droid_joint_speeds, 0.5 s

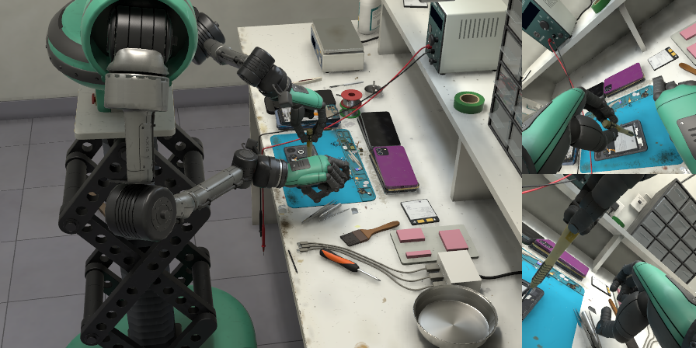R joints -7 32 -49 108 112 50 -86, 399 -94 815, 62 1 -79, 79 2 62, 16, tips 17 25 106, 17 68 107, 6 44 74, -10 41 66, -21 39 60. L joints 24 19 -66 119 -13 -105 77, 352 6 893, 5 4 -100, -96 -27 -6, 5, tips 15 -38 124, 23 -58 125, 6 -58 124, -10 -43 56, -22 -42 51. Torso joints 340. Base. Camera 75 -1509 1888, 9 81 -58, 99 -12 -1

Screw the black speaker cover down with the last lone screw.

[0.00, 0.00, 0.00, 0.00, 0.00, 0.00, 0.00, 0.84, 0.000, 0.000, 0.000, 0.000, 0.000, 0.000, 0.000, 0.000, 0.000, 0.000, 0.000, 0.000, 0.000, 0.000, 0.000, 0.00, 0.00, 0.00, 0.00, 0.00, 0.00, 0.00, 1.00, 0.000, 0.000, 0.000, 0.000, 0.000, 0.000, 0.001, 0.001, 0.001, 0.000, 0.000, 0.000, 0.000, 0.000, 0.000, 0.000, 0.000, 0.000, 0.000]
